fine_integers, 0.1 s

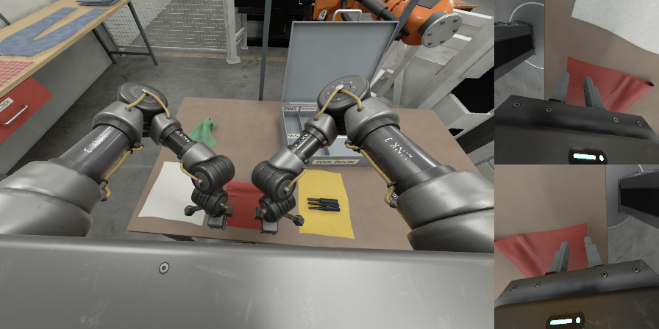R 270 -56 859, 0 6 -100, -100 5 0, 30. L 280 92 859, 0 -7 -100, 100 -5 1, 29. Base. Head 2 58. Camera 119 2 1493, 53 2 -85, 4 -100 0
26997,-5625,85918,-21341,22426,710,2985,27954,9190,85914,22337,21323,-721,2870,0,0,0,363,10130

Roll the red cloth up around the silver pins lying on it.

26809,-5598,84908,-21465,22556,410,2985,27666,9229,84805,22579,21554,-278,2870,-2,0,5,383,10132
